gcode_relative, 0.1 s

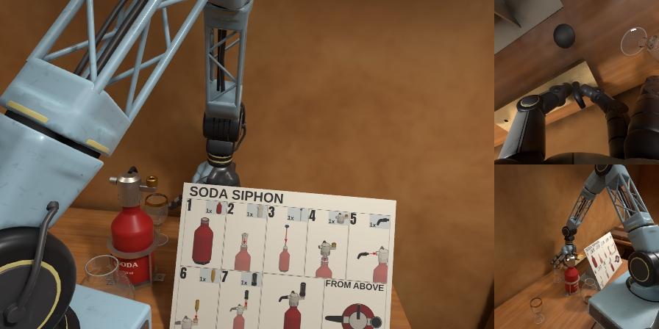R 646 -37 63, 2 5 -100, 31 95 5, 11, tips 0 -19 175, 30 121 160, 0 16 178, -30 124 157. Camera -153 -309 632, 88 22 -43, 27 -96 7

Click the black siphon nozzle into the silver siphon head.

G91 G1 X0.1 Y0.0 Z0.9 A0.0 B0.0 C0.0 S0.0
M100 (thumb) 0.0 3.2 -2.2
M100 (index) 0.0 -3.8 2.7
M100 (middle) 0.0 -3.2 -2.7
